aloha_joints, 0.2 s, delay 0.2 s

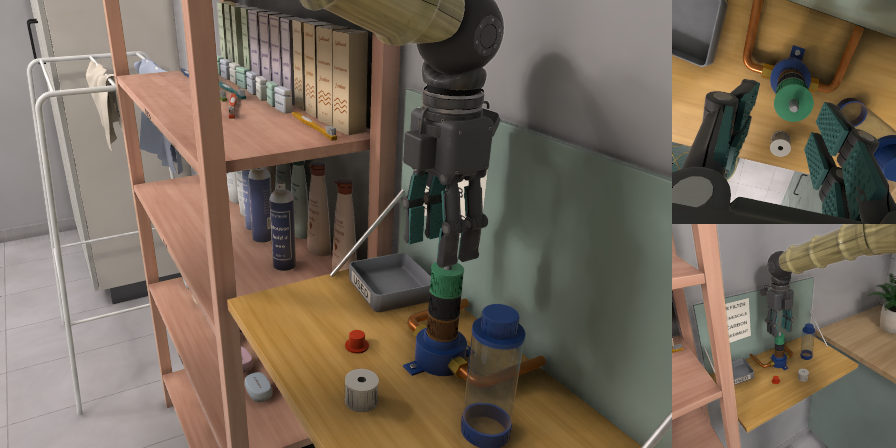R joints 139 29 8 75 -29 -66 5, 850 -491 174, 0 1 -100, -11 -99 0, 54. Torso joints 556. Camera 403 -951 482, 50 76 -42, 84 -55 0
[2.424, 0.501, 0.136, 1.301, -0.506, -1.157, 0.094, 0.48, 0.556]

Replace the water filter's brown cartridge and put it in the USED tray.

[2.372, 0.516, 0.144, 1.299, -0.526, -1.105, 0.096, 0.48, 0.557]
